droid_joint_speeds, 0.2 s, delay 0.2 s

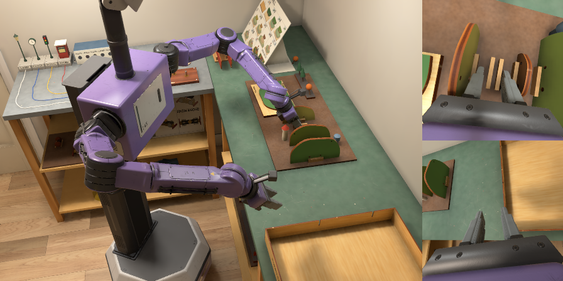R joints 125 46 44 96 119 33 -17, 632 -177 1036, 47 48 -74, 60 -79 -14, 34. L joints 80 64 81 100 30 76 58, 585 379 877, 44 26 -86, 51 -86 1, 36. Torso joints 770. Base. Camera 832 -1015 2053, -32 67 -67, 92 38 -6

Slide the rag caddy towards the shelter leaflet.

[-0.39, -0.43, 0.00, -0.53, -0.04, -0.02, 0.15, 0.64, 0.00, 0.00, 0.00, 0.00, 0.00, 0.00, 0.00, 0.62, 0.000, 0.000, 0.000, 0.00]
